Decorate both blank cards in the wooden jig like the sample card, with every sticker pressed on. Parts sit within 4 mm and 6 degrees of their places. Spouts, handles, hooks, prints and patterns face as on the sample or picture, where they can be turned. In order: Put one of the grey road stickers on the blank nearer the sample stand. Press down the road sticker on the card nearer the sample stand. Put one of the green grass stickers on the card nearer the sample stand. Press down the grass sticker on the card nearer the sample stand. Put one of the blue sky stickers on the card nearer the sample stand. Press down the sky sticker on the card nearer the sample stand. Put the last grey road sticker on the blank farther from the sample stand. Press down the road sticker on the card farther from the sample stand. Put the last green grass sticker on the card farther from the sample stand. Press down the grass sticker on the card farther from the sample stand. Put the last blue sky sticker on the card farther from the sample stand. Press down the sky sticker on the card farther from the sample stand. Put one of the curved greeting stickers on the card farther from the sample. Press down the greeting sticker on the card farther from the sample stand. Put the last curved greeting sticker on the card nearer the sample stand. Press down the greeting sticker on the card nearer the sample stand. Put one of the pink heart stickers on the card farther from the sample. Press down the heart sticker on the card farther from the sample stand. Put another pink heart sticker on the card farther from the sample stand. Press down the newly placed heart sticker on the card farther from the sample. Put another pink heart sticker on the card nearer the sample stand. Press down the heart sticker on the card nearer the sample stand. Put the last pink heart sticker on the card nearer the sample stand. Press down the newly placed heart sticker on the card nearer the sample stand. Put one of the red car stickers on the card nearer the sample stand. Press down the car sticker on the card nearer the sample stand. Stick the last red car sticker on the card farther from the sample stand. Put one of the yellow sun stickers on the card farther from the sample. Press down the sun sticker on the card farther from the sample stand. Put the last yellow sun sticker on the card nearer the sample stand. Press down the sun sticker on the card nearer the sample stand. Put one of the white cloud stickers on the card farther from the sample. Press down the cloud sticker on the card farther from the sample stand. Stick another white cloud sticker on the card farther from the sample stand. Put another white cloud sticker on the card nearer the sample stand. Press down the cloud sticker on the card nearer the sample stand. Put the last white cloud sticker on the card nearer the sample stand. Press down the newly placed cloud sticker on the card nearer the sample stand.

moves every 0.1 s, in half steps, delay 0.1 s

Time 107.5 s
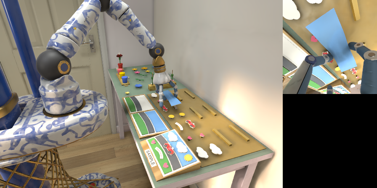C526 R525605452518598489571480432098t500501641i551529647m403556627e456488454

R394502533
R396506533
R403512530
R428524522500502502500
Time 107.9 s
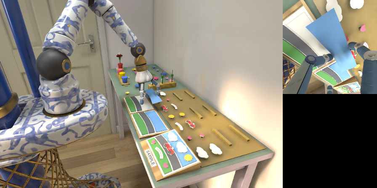C526 R503606459517598489570480432098t500501641i551529647m403556627e440483457

R458532512
R483524504
R496510501500500500500
hold
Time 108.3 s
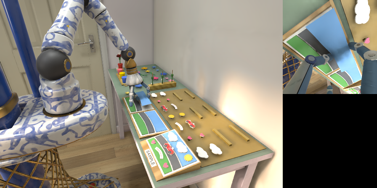C526 R492611462516598489570480431098t500501641i551529647m403556627e434484459

hold
hold
R500504498t500501500
R500510498
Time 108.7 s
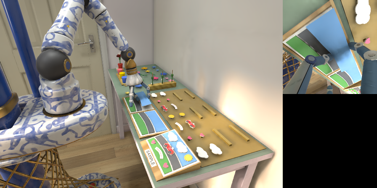C526 R492611462517598489570480431098t500501641i551529647m403556627e434484459

R500512498
R500510498
hold
hold
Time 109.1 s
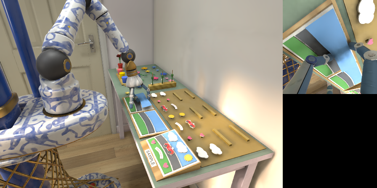C526 R492613462517598489570480431099t500502641i551529647m403556627e436485460

hold
Ri504502500
hold
hold
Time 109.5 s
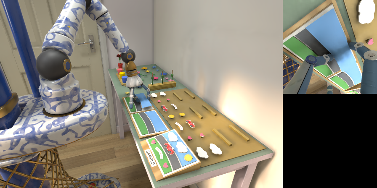C526 R492613462517598489570480431100t500502641i553530647m403556627e436485460

Ri503502500
hold
Ri502502500
Ri502501500
